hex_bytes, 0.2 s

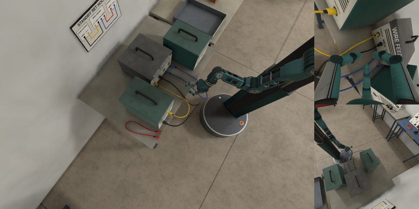R 206 1087 456, -69 69 20, -7 -34 94, 33, tips 0 -25 153, 22 13 153, -22 13 152. Base. Camera 2102, -3 96 29, 100 3 0

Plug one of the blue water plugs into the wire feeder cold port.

800800800800800800C5E80080080080080080080080080080E8007FA
